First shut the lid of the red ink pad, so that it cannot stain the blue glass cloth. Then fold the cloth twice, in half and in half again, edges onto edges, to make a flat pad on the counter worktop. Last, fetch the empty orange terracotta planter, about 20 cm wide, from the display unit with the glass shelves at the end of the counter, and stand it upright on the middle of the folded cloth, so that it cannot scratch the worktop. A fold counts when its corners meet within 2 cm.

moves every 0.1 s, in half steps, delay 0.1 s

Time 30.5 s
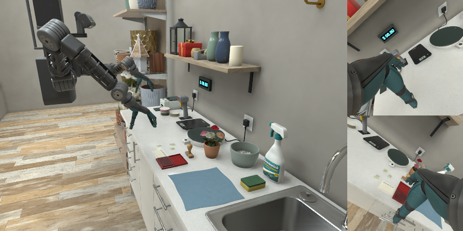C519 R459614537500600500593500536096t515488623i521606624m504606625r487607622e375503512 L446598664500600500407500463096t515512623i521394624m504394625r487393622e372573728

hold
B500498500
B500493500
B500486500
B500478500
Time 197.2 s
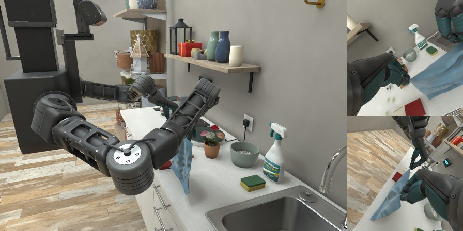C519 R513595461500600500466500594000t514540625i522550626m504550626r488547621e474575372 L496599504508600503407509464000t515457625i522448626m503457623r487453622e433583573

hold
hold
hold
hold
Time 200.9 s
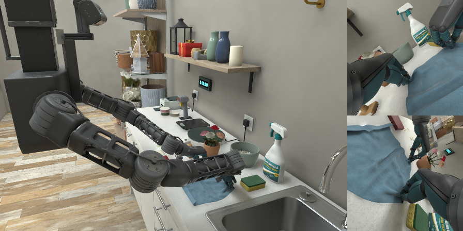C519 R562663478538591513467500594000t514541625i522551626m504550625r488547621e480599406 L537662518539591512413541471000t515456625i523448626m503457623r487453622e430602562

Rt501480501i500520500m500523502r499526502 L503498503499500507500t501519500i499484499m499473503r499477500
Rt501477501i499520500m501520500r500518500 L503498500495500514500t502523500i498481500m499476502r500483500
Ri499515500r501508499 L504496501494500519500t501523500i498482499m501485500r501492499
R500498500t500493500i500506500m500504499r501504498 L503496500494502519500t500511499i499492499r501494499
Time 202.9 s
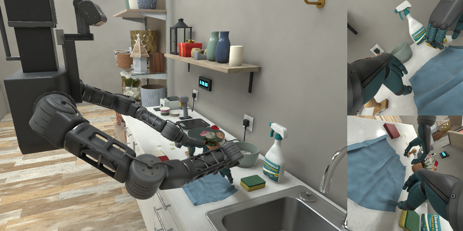C519 R558652477538591516467497594038t515520625i521573626m504574625r487574621e479597397 L532652516522597508407523471038t515480624i521427626m504427625r487426621e431595567

R526516507520502505500 L526510507489506533500
R525520509519500503500 L526512507489506536500
R520524507514500502500 L522516506490508534500
R512530505509500502500 L516526503491506525500
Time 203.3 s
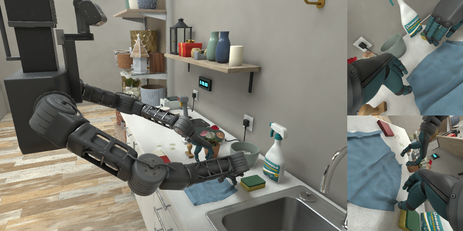C519 R563656479536589529468483593038t515520625i521573626m504574625r487574621e479600403 L536654517497600500403498474038t515480624i521427626m504427625r487426621e435592560

R506530503503500500500 L511534502495504514500e515490460
R501524501 L506534503e510492474
R501518501 L503526503e508496485
R501510501 L500518500
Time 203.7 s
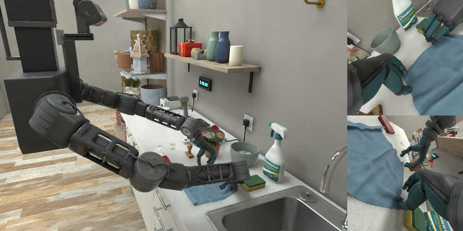C519 R564662479536588531468481593038t515520625i521573626m504574625r487574621e479602409 L538661517488599497403487477038t515480624i521427626m504427625r487426621e439590551

L500506500
Rt501500500
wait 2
L499502501
L499504501
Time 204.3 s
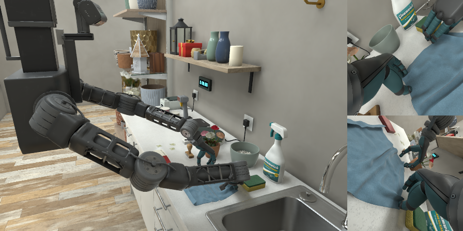C519 R565662479536588530468481593037t514521625i521573626m504574625r487574621e479602410 L538662517488599497403488477038t515480624i521427626m504427625r487426621e439590551

L499506499
R499504501 L499506499
hold
Rt501500500 L497506500
Li500499500
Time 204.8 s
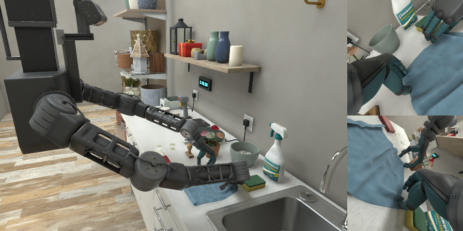C519 R565662479536588530468481593037t515521624i521573626m504574625r487574621e479602410 L538663518489599497403488477037t515480624i521428625m504427625r487426621e439590551

hold
Rt502499500
Li500498500
R496504499
R491498492
R484492485
R484498485501498501500t501500500
R488508489t499500500 Lm500499501
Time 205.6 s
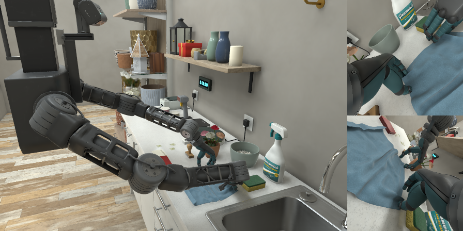C519 R563661478536588530468481593038t516520624i521573626m504574625r487574621e478603407 L538663517489599497403488477037t515480624i521427625m504427625r487426621e439591551

Li501498501
hold
hold
hold
hold
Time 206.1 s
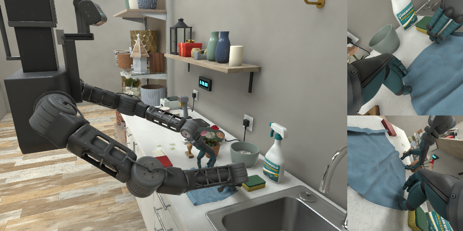C519 R562662477535588531467480592037t514521624i521573626m504574625r487574621e477603405 L538663517489599497403488477037t515480624i521427625m504427625r487426621e439591551

R499504499
Li500497500
hold
hold
R499504501 Lm500498500
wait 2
Rt501499501
hold
Li500498501
R501506496t502499500
R505506488
R508506483
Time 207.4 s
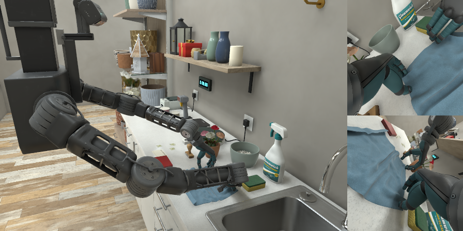C519 R562662477535588531467480592036t515522625i521573626m504574625r487574621e477603405 L538663517489599497403488477038t515480624i521427626m504426625r487426621e439591551

R507504480t501496501
R507506480t501495501 Lm500500501
R507506480t502494501 Li500498500
R506506484
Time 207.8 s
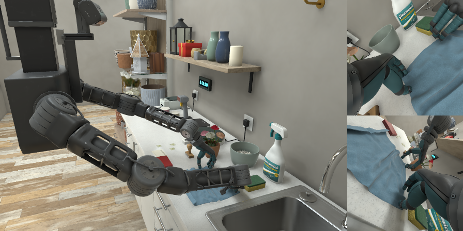C519 R564662473535588532467480592034t515524624i521573626m504574625r487574621e478603405 L538663517489599497403488477038t515480624i521427626m504426625r487426621e439591551

Rt502493501
Rt502492501
Rt502491501 Lm499500500
Rt502491500 Lm500500499
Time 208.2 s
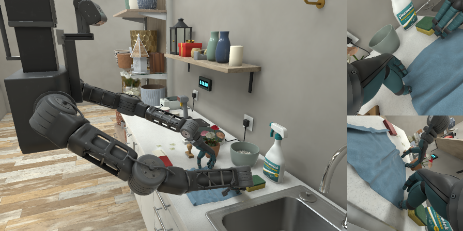C519 R565662472535588532467480592035t515523624i521573626m504574625r487574621e478602406 L538663518489599497403489477038t515480624i521426625m504427626r487426621e439591551

R496494496t502479499i500511500m500511500r500511500
R490470493t503464498i500523500m500518501r500518501
R477454493497506503500t503460494i500528499m500527500r500525501 Li500499500
R460456494492512506500t499481497i500519499m500523499r500520500
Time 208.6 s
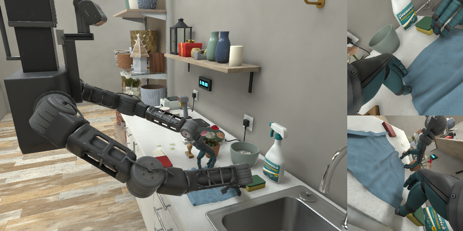C519 R563658471535588531467481593077t517496624i521590626m504587626r487588622e478602403 L538663517489599497403488477038t515480624i521426625m504427625r487426621e439591551

R440468495488518511500t498497500m500515499r500512499
R427476494487524515500t498506502i500504499r500508499 Lm500500501
R422480494485526516500e479470425 Li500500501
R419482494485526516500
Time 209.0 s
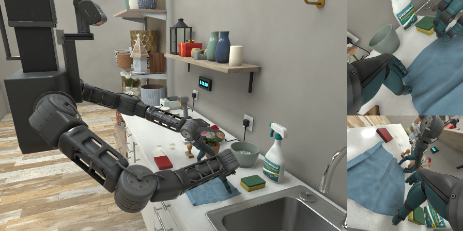C519 R550652469531593517483488598096t516486622i521604625m504606625r487606622e473600386 L538663517489599497403488477038t515480624i521426625m504427625r487426621e439591551

R422484497487526515500
R422488502485528516500
R425492511485528516500
R430496523488528516500
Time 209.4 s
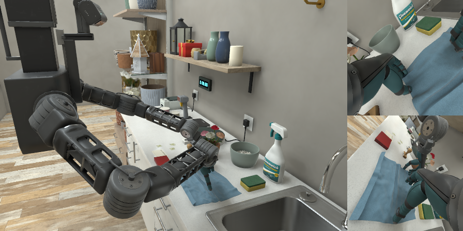C519 R534649469523597501504498600096t516488623i521606624m504606625r487607622e469594375 L538663517489599497403489477038t515480624i521427626m504427626r487426621e439591551

R434504534491528519500
R437508543491530519500
R440512548492530517500 Li500500499
R440512551491530516500
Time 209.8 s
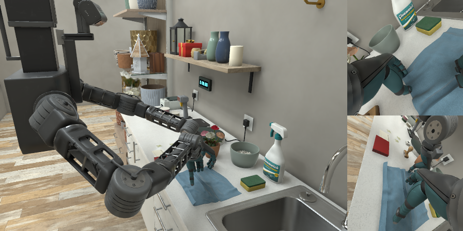C519 R519650476509599490524508597096t516488623i521606624m504606625r487607622e470595377 L538663517489599497403489477038t515480624i521427626m504427626r487426621e439591551

R440512548491528516500
R443512548492526517500
R451512539492524515500
R463508532493518510500 Lm500499500
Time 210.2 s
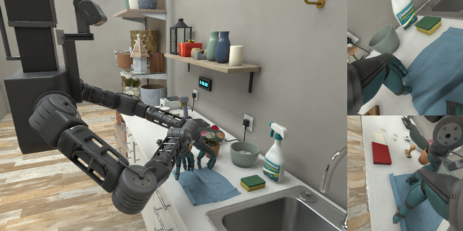C519 R507652486495598483541518589096t516488623i521606624m504606625r487607622e472600385 L538663517489599497403488477037t515480624i521427625m504427625r487426621e439591551

R477504520497512506500 Li500500501
R490502508
hold
hold
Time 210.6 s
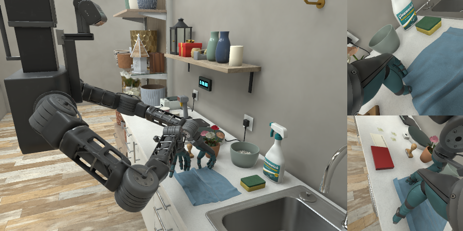C519 R503653490490598482547521586096t516488623i521606624m504606625r487607622e473602390 L538663517489599497403488477037t515480624i521427626m504427625r487426621e439591551

Li501499500
hold
hold
hold
Li500499500
hold
hold
hold
hold
hold
Lm500500501
hold
hold
hold
Li499499501
hold
hold
Lm500499500
hold
hold
Li501498500
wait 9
Lm499499500
hold
Li500498500
Lm500499500
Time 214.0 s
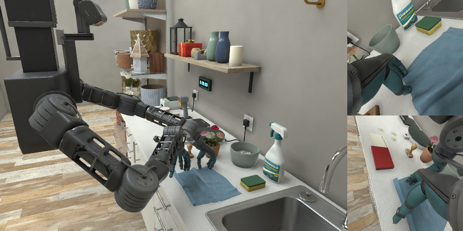C519 R503653489490598482547521586096t516488623i521606624m504606625r487607622e473602390 L538663517489599497403488477038t515480624i521427625m504427625r487426621e439591551

hold
hold
hold
Lm501500500
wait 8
Lm499500501
hold
Li500499501
hold
hold
hold
Li501498500
Lm501499500
hold
hold
Lm500499500
hold
hold
Li500498500
hold
hold
Li499498501
hold
hold
hold
Li500498500
hold
hold
Li501498500m500501500
hold
hold
hold
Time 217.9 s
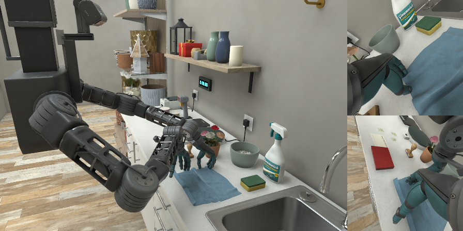C519 R503653489490598482547521586096t516488623i521606624m504606625r487607622e473602390 L538663518489599497403488477037t515480624i521427625m504427625r487426621e439591551

Lm499499500
Li500499501
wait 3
Lm501500500
hold
Li500498500
R496506502
R493520507
R492530509e500506508
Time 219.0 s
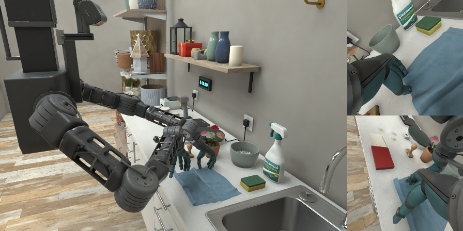C519 R502654490490598482547521586096t516488623i521606624m504606625r487607622e473602390 L538663517489599497403488477037t515480624i521427625m504427625r487426621e439591551

R493530505
R496522499500498500500
R493514496
R488508495
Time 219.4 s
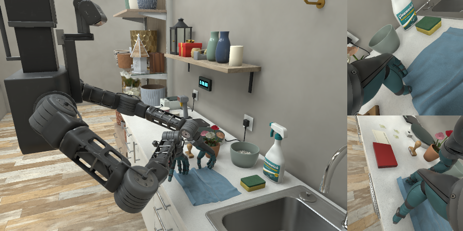C519 R501660491490598482546521586096t516488623i521606624m504606625r487607622e473604391 L538663517489599497403488477038t515480624i521427625m504427625r487426621e439591551

R480502493
R473500489
R468500487
R468502487
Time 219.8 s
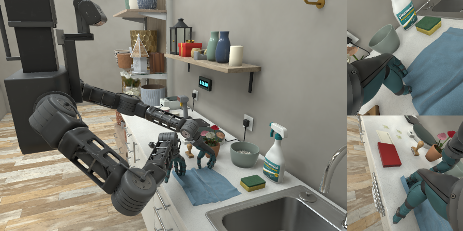C519 R497660489490598482546521586096t516488623i521606624m504606625r487607622e471604389 L538663517489599497403488477038t515480624i521427625m504427625r487426621e439591551

R468502487
R471500487
R473500489
R477500490
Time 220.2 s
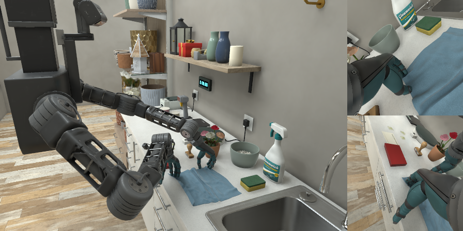C519 R490660486490598482546521586096t516488623i521606624m504606625r487607622e469604385 L538663517489599497403488477038t515480624i521427625m504427625r487426621e439591551

hold
hold
hold
hold
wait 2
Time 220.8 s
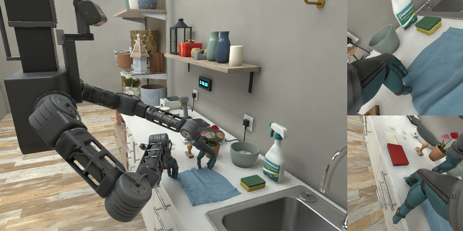C519 R488660486490598482546521586096t516488623i521606624m504606625r487607622e468604384 L538663517489599497403488477037t515480624i521427626m504427625r487426621e439591551

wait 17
Li500498501
hold
hold
hold
hold
hold
hold
hold
Li501498500
hold
hold
hold
hold
hold
Li500497500
hold
hold
hold
Li499498500
hold
hold
Li500498501m499500501
hold
Li500499501
hold
Lm500499500
Li501498500
hold
hold
Lm501499500
hold
hold
Lm500499500
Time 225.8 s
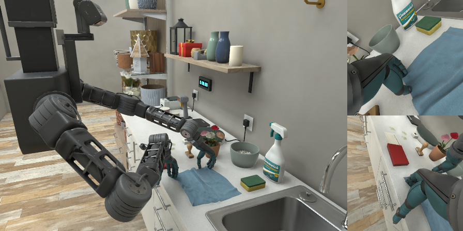C519 R488660486490598482546521586096t516488623i521606624m504606625r487607622e469604384 L538663518489599497403488477038t515480624i521427625m504427625r487426621e439591551

Li500499501
hold
hold
hold
hold
Li500498500m500501500
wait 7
R500504503
R500506503
R500506503
R499506501
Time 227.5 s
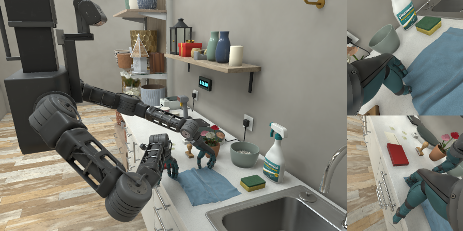C519 R488661486490598482546521586096t516488623i521606624m504606625r487607622e469605384 L538663517489599497403488477037t515480624i521427625m504427625r487426621e439591551

hold
hold
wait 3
R498502496m501502500
R500498492
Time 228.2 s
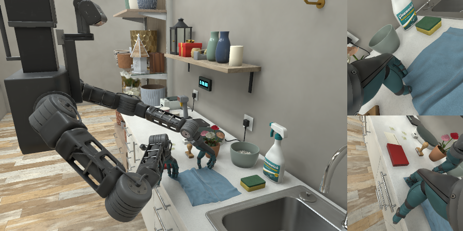C519 R489661486490598482546520586096t516488623i521606624m504605625r487607622e468605384 L538663517489599497403488477037t515480624i521427625m504427625r487426621e439591551

R506498478 Li500498500
R513500468
R516500458
R516500458m499499500
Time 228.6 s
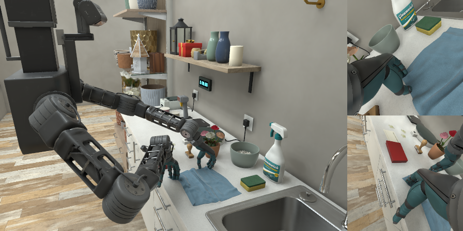C519 R490660481490598482546521586096t516488623i521606624m505607625r487607622e468603381 L538663517489599497403488477037t515480624i521427625m504427625r487426621e439591551

R518502457
R518502457 Lm500499500
R519500455
R518500457
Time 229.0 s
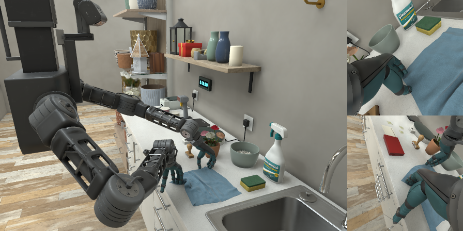C519 R494660472490598482546521586096t516488623i521606624m504607625r487607622e465599374 L538663517489599497403488477038t515480624i521427625m504427625r487426621e439591551

R518502457 Li501498501m499500501
R515502460
R510500474
Li500498501m500499500
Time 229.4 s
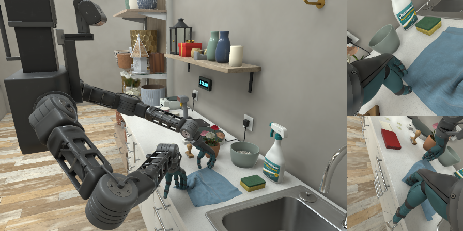C519 R498660463490598482546521586096t516488623i521606624m504607625r487607622e462595367 L538663517489599497403488477037t515480624i521427626m504427626r487426621e439591551

hold
hold
Li500498500
hold
hold
hold
hold
Lm501500500
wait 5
Li499498500m499500500
hold
hold
hold
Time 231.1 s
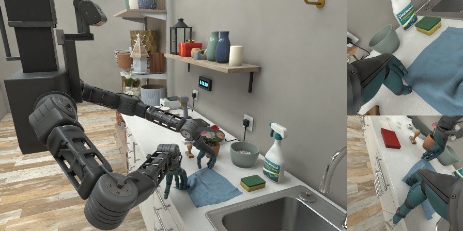C519 R498660463490598482546521586096t516488623i521606624m504606625r487607622e462594367 L538663517489599497403488477038t515480624i520427625m504427625r487426621e439591551

hold
Li500499500
hold
Li501499500
hold
Lm501500500
hold
Li500499501
hold
hold
hold
Lm499500500
hold
hold
hold
hold
hold
Li500499500
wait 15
R499502499
R499504499
R491506510
R477506525
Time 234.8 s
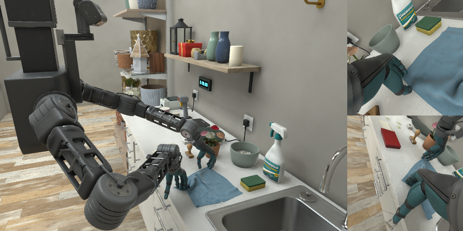C519 R498661463490598482546521586096t516488623i521606624m504606625r487607622e462594367 L538663517489599497403488477037t515480624i521427625m504427625r487426621e439591551

R467506540
R463506547m501501500 Li500498500
R460506550
R462506551
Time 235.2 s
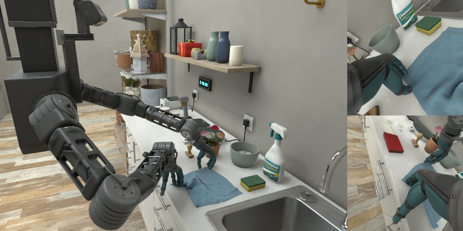C519 R493661470490598482547520586096t516488623i521606624m503605625r487607622e464598371 L538663517489599497403488477037t515480624i521427625m504427625r487426621e439591551

R466508550m502501501
R471508547
R474508541m502502501
R478508534 Lm501499501
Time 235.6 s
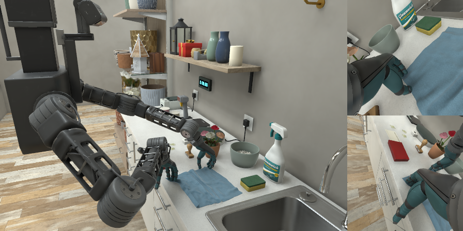C519 R487661481491598483547520586096t516488623i521606624m504605625r487607622e466604379 L538663517489599497403488477037t515480624i521427625m504427625r487426621e439591551

R483508522m502503500
R489508509497500503500 Li500499501
Rm501503500
Rm501503500 Lm500499500
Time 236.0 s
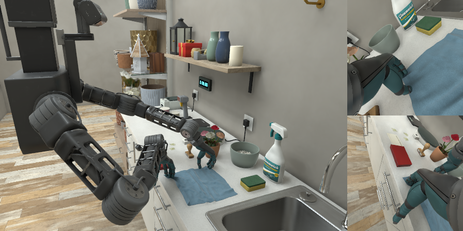C519 R484661486491598483547520586096t515488623i521606624m504606625r487607622e467607383 L538663517489599497403488477037t515480624i521427625m504427625r487426621e439591551

hold
hold
hold
Li500498500
hold
hold
Rm500503500 Lm499500500
hold
hold
hold
hold
hold
hold
Li501498500
Lm501500500
hold
Li500499501
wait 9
Rm501504500 Li500498500
hold
hold
Rm501503500
hold
hold
hold
R496506499 L496502502
R496494499 L494482500
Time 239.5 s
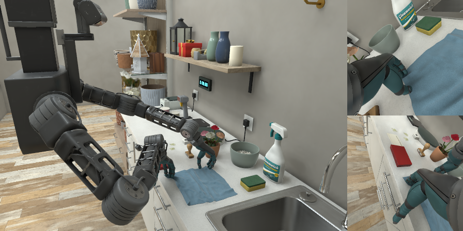C519 R484661486491598483547520586096t516488623i521606624m504607625r487607622e466607383 L538663517489599497403488477038t515480624i521427625m505427625r487426621e439591551

R497480497m501502500 L490458499
R505464494m500499500 L470446494499508501500i500501500
R515456489m499498500 L443450489499518501500
R524464479m499498500 L417466484501524501500e468492587
